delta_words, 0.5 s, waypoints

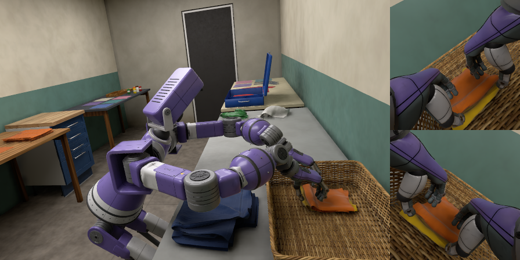R 346 548 876, 12 99 8, 99 -12 -2, 40, tips 15 19 124, 21 75 125, 4 74 126, -12 75 122. L 368 546 970, 9 99 -12, -91 13 39, 41, tips 15 -19 124, 21 -75 125, 4 -75 125, -12 -75 121. Base. Camera 608, -3 28 96, 99 12 0

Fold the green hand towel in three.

R left 7 up 45 away 1 tipaway 0 open 1t500499500i500500500m500500500r500500500 L left 9 up 43 away 2 tipright 1 open 1t500501500i500500500m500500500r500500500 B500500500
